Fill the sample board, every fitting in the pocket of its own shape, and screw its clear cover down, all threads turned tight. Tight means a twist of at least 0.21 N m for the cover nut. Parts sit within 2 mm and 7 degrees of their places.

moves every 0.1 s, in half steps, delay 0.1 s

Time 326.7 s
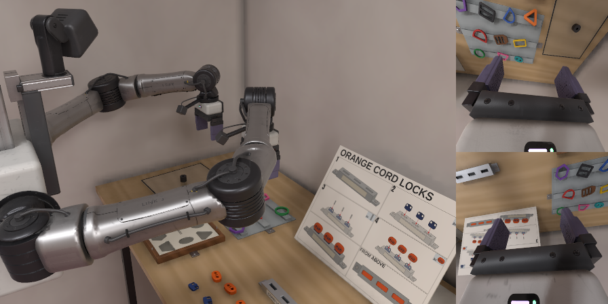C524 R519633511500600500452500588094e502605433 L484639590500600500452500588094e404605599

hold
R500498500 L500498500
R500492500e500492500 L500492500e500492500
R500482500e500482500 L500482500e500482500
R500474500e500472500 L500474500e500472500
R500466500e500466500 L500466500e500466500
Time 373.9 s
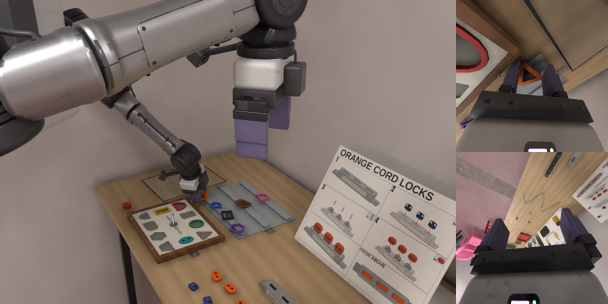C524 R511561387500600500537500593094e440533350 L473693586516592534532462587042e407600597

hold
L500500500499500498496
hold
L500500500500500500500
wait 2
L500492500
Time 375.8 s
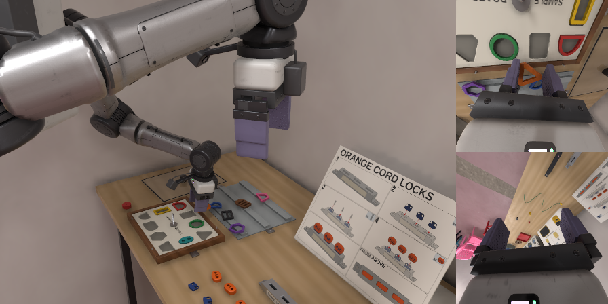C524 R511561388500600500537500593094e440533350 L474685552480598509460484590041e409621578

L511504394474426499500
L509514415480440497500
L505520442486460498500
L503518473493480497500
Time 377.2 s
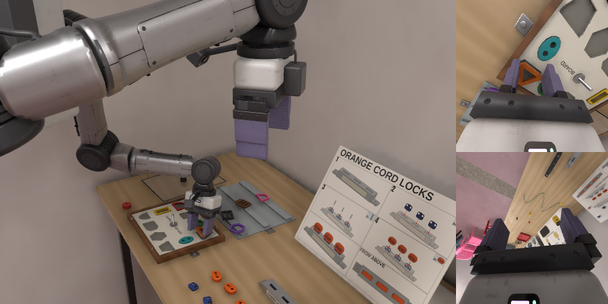C524 R511561387500600500537500593094e440533350 L477689526486596476415500552041e404634554

L499512498
L500510500
L500506500
L500502500501500502510
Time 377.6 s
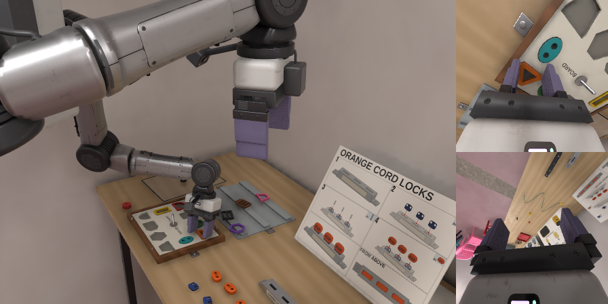C524 R511561387500600500537500593094e440533350 L477692526486596476415500552041e404634554

L500502500501500502503
hold
hold
hold
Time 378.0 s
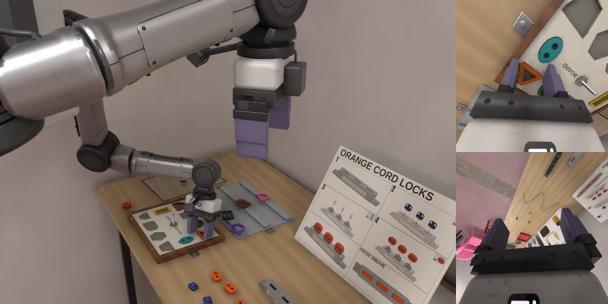C524 R511561387500600500537500593094e440533350 L477692526485596477415499552049e404634554

hold
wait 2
L500494500
L503486500502498499508
L519480506505494497500
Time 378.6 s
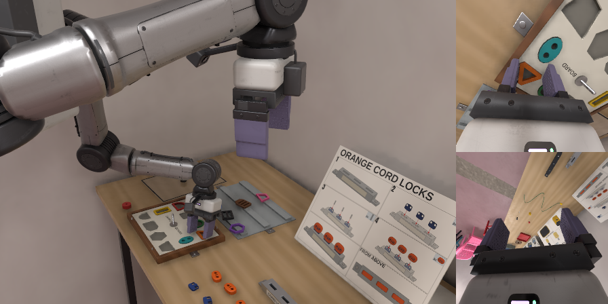C524 R511561387500600500537500593094e440533350 L477691526485596477415500552044e404634554

L539478514508488494500
L566484524516480491500e542502500
L584494531522474489500
L588500533523474491500
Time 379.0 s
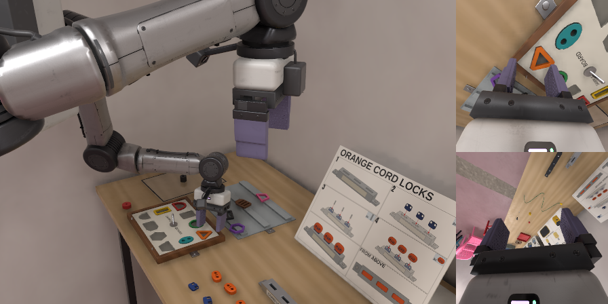C524 R511561387500600500537500593094e440533350 L487687530492599485409500542052e409635554

L582502530523474491500
L565510525520480493500
L542516517512486496500
L520512508506494498500
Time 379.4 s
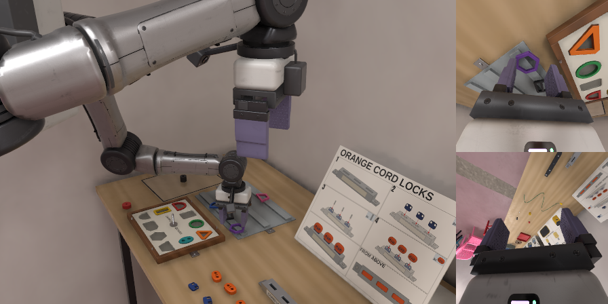C524 R511560387500600500537500593094e440533350 L503689536499600498404500527052e422635550

L507506503
hold
L498502501
hold
hold
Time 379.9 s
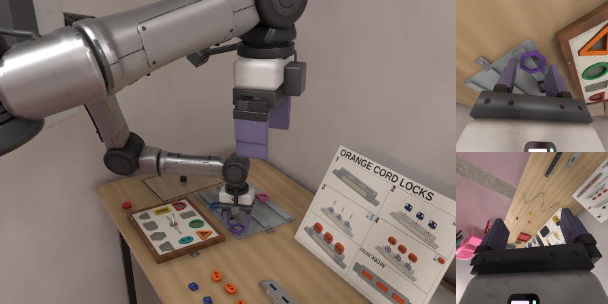C524 R511561387500600500537500593094e440533350 L504690537500600500403500525052e424635549

hold
L500510500500498500500
L500518500
L500516500500498500500
L500508500
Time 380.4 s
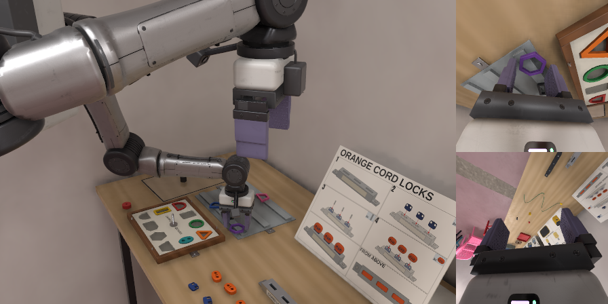C524 R511561387500600500537500593094e440533350 L504692537500600500403500524052e424636549

L500504500
hold
hold
L500500500500500500487
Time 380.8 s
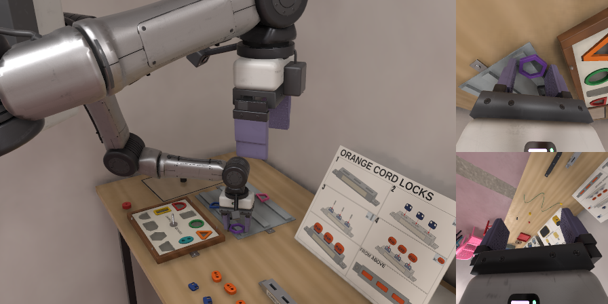C524 R511561387500600500537500593094e440533350 L504693537500600500403500524052e424636548

hold
hold
hold
hold
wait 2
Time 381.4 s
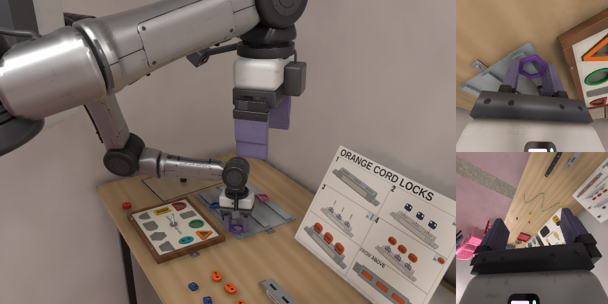C524 R511561387500600500537500593094e440533350 L504693537500600500403500524043e424636548

hold
L500492500500500500495
L500480500
L493462500
L482450498500504500500
L451454493500508500500
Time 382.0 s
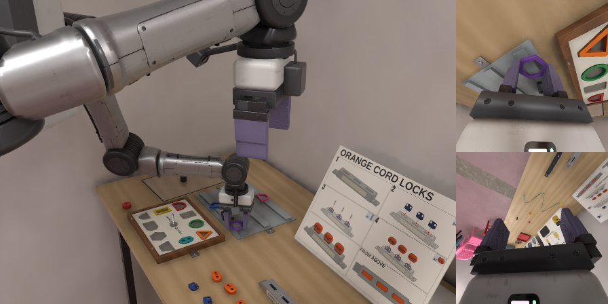C524 R511560387500600500537500593094e440533350 L504689537500600500403500524042e423636549

L419466489500512500500
L399484486500514500500e411490527
L394496485498516501500
L395500487498518501500
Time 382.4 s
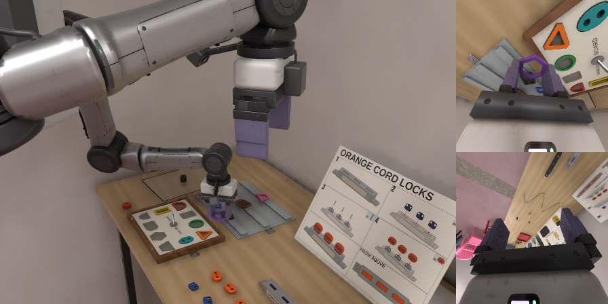C524 R511561387500600500537500593094e440533350 L489681535501600501405501531042e409634554

L395502484498516501500
L394502485501516502500
L396502485501516502500
L400512487500516500500
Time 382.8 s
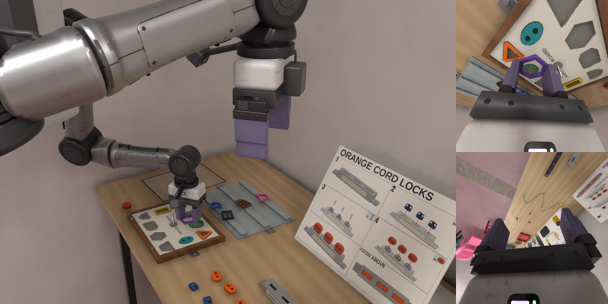C524 R511561387500600500537500593094e440533350 L466681532500600500410500543042e389630557

L410524488500514500500e428464512
L440536491500510500500
L470540496
L492530499
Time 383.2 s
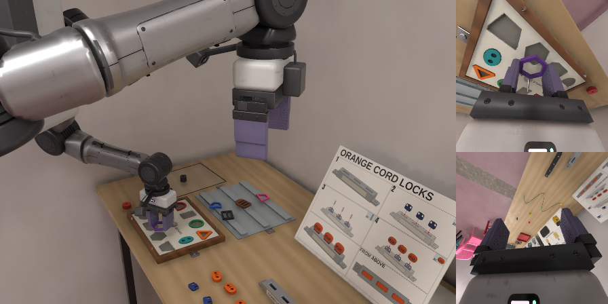C524 R511561387500600500537500593094e440533350 L448686529500600501414500552042e374623559

L497516500
hold
L500502500
L500502500
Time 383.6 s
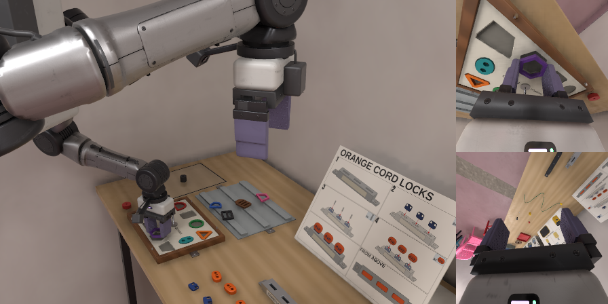C524 R511561387500600500537500593094e440533350 L447690529500600500415500552042e373623558

L500502500
hold
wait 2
L501506502
L501510502498502501500
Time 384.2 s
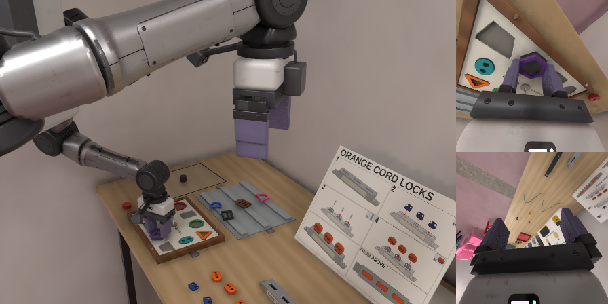C524 R511561387500600500537500593094e440533350 L447691529500600500415500552042e373623558

L500510500
L500508500
L500506500
L500504500500500500510
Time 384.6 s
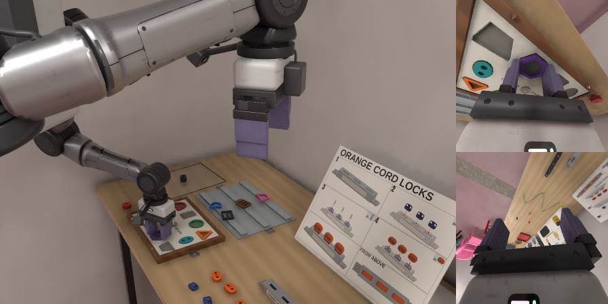C524 R511561387500600500537500593094e440533350 L447693529500600500415500553042e374623558

L500502500500500500503
hold
hold
hold
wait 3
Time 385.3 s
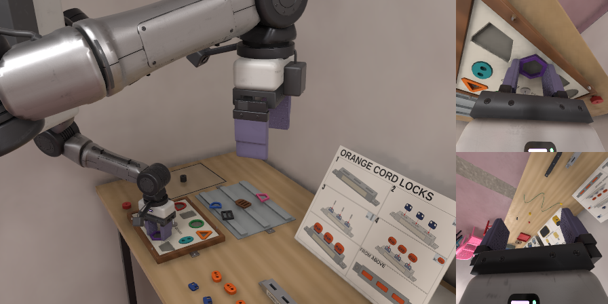C524 R511561387500600500537500593094e440533350 L447693529500600500415500553043e374623558

hold
hold
L500494500
L500484500
L505466504500498500500
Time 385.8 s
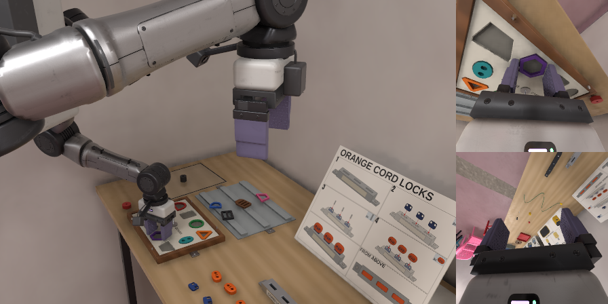C524 R511561387500600500537500593094e440533350 L447692529500600500415500553045e374623558

L516450508500492500500
L542450521500482500500
L570462533500472500500
L589480542500466500500
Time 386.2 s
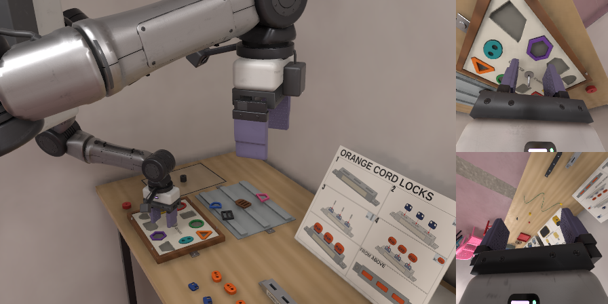C524 R511561387500600500537500593094e440533350 L453683532500600500410500545045e375624559

L594494546500464500500e574530494
L592500547500464500500
L592500547500464500500
L593500544500462500500
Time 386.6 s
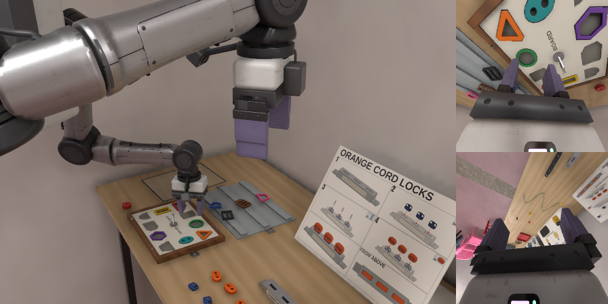C524 R511561388500600500537500593094e440533350 L473681542500600499402500519045e390630557

L593502544502462499500
L587512543503466500500
L577526539503470500500
L550538526500480500500
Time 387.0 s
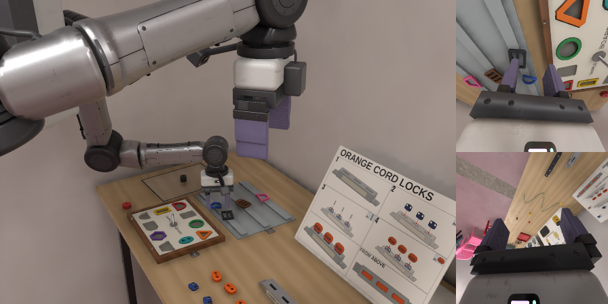C524 R511561387500600500537500593094e440533350 L492683552499600500400499493045e408634554

L524542513499490498500
L505530504
L500514500502500499500
hold
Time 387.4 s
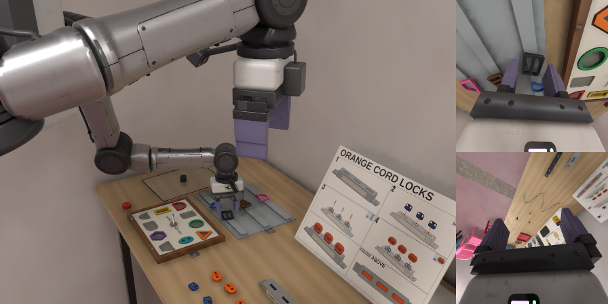C524 R511561387500600500537500593094e440533350 L497690554500600499401499485045e416636551

hold
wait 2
L500502500
hold
hold
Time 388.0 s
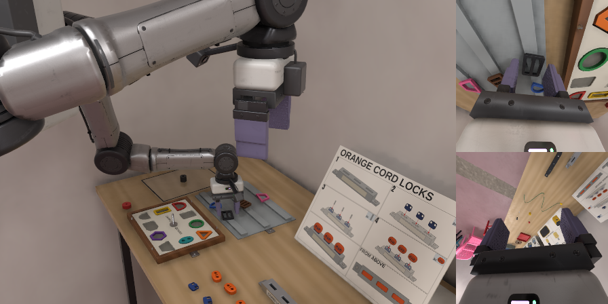C524 R511561387500600500537500593094e440533350 L497691554500600500401500485045e416636551

hold
L500508500
L499514498
L499514498
L500508500502500499500
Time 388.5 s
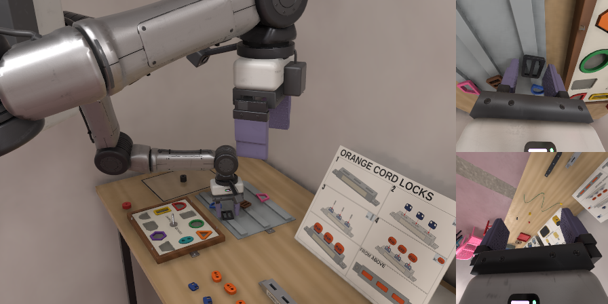C524 R511561387500600500537500593094e440533350 L497692554500600500401500485045e416636551

hold
hold
L500500500500500500486
hold
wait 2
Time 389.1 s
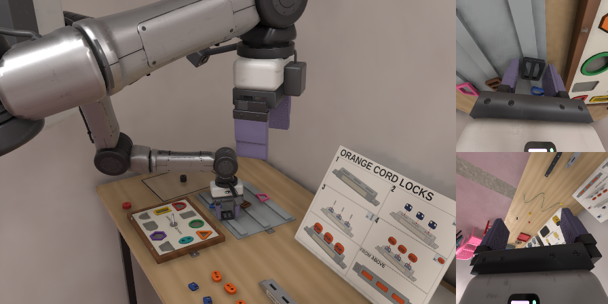C524 R511561387500600500537500593094e440533350 L497693554500600500401500485045e416636550

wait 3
L500500500500500500496
hold
hold
L500492500
L496484501500504500500
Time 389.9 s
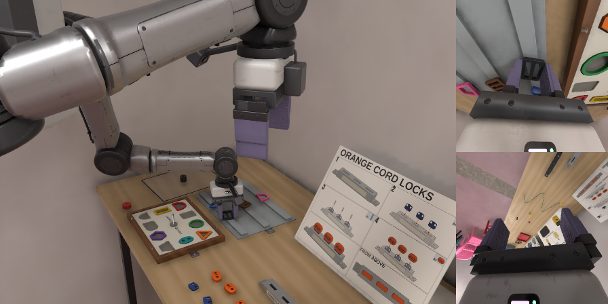C524 R511561387500600500537500593094e440533350 L497693554500600500401500485035e416636550

L481472501500520500500
L465466503500538500500e464482545
L447474505500558500500
L436488506500572503500
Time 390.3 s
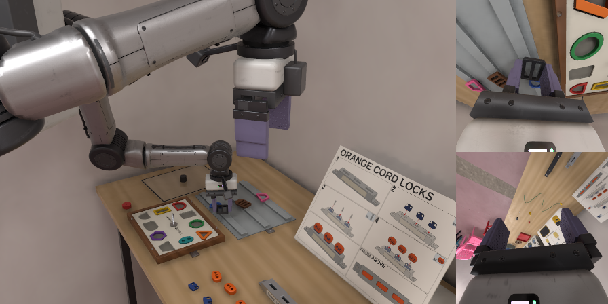C524 R511560387500600500537500593094e440533350 L492687554501600501400501505035e412634555

L432498504500576503500
L432500504498578501500
L430502505498578501500
L433504506500576500500
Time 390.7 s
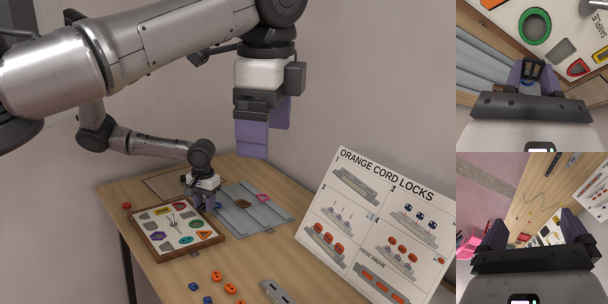C524 R511560387500600500537500593094e440533350 L477686556500600500419500559035e400626569

L443512503500564500500
L455520502498548501500
L477518502498526501500
L494510502
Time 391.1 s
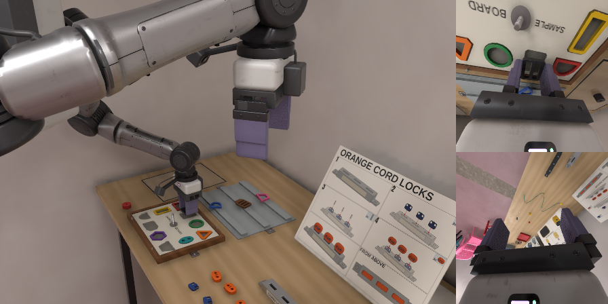C524 R511561387500600500537500593094e440533350 L466689556499600500451500587035e393616579

L502506499
L500504500500500500500
hold
L500502500
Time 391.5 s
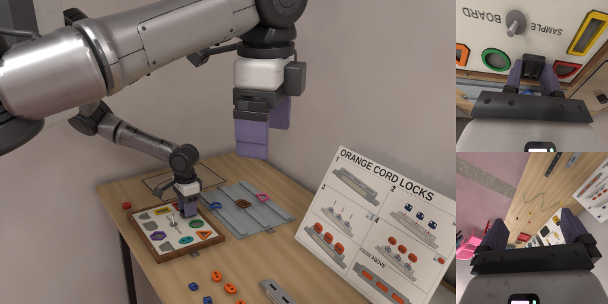C524 R511561387500600500537500593094e440533350 L466691557500600500453500588035e393616580

hold
hold
hold
L500504500
L500508500
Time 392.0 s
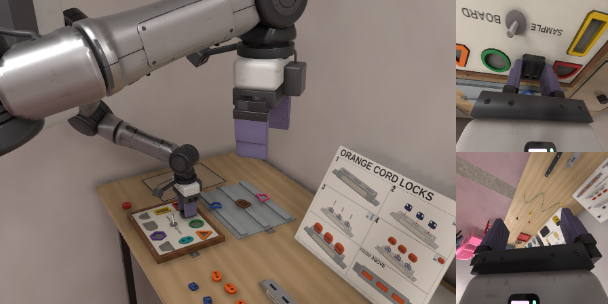C524 R511561387500600500537500593094e440533350 L466691556500600500453500588035e393616580

L500510500
L500510500
hold
L500504500502500499510
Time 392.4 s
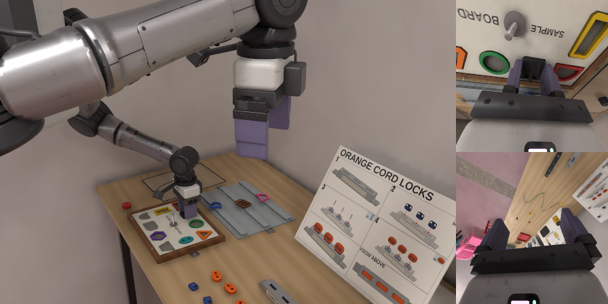C524 R511561387500600500537500593094e440533350 L466693556500600500453500588035e393617579

L500502500502500499503
hold
hold
hold
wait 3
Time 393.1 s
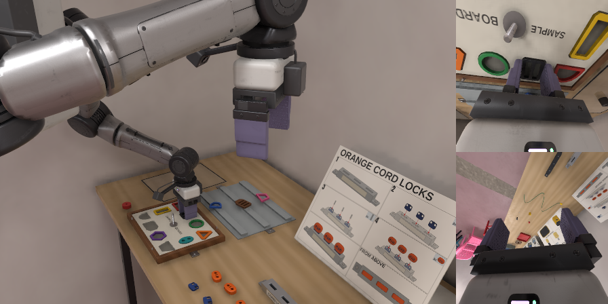C524 R511561387500600500537500593094e440533350 L466693556500600501452499588035e393617579

hold
hold
hold
L500494500
L504486502500502500503
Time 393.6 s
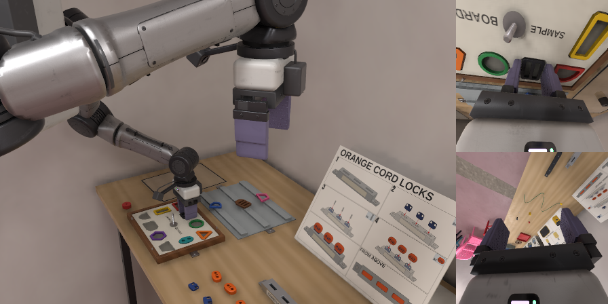C524 R511561387500600500537500593094e440533350 L466693556500600501453499588038e393617579

L522474514500518500500
L547468528500536500500
L577478546500558500500
L591494556500570500500
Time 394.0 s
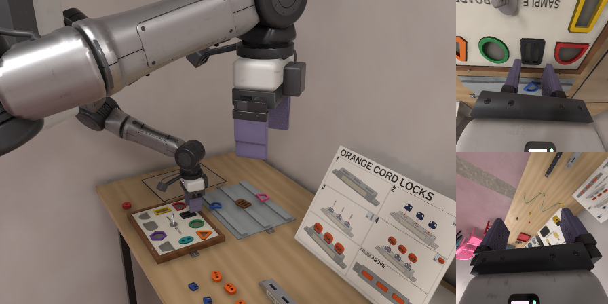C524 R511561387500600500537500593094e440533350 L473688560500600501470499595041e398614584

L580506551500562500500
L554514535498546501500
L526514516498524501500
L508508504500508500500
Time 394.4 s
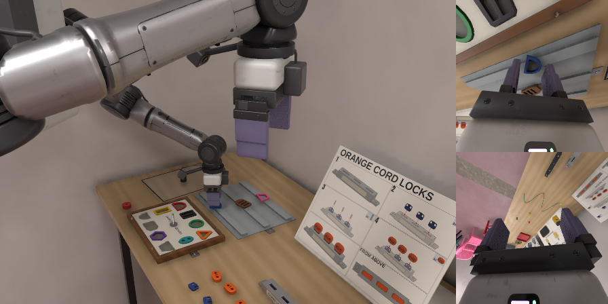C524 R511561388500600500537500593094e440533350 L487690570500600500510500599041e416608591

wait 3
L500500500
hold
hold
L500510500
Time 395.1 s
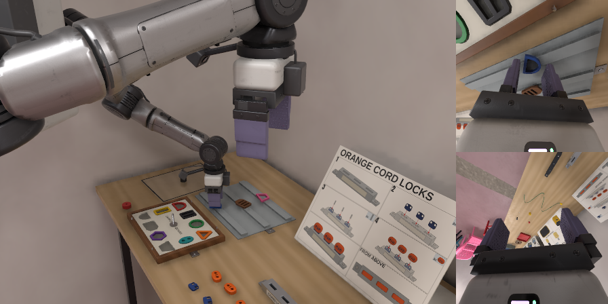C524 R511561387500600500537500593094e440533350 L488690570500600500512500599041e417608591

L500518500500498500500
L500516500
L498508501
hold
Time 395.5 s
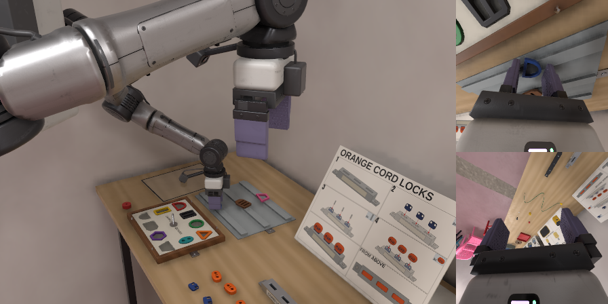C524 R511561387500600500537500593094e440533350 L488693570500600500511500599041e418609589

L500502500
L500502500500500500487
L500500500
hold
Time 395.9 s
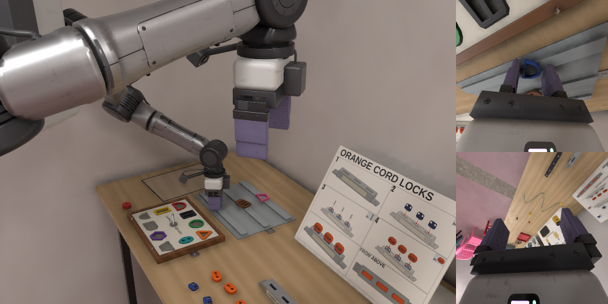C524 R511561387500600500537500593094e440533350 L488693570500600500511500599041e418610589

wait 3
L500500500500500500496
hold
hold
L500492500
L497484500500498500500
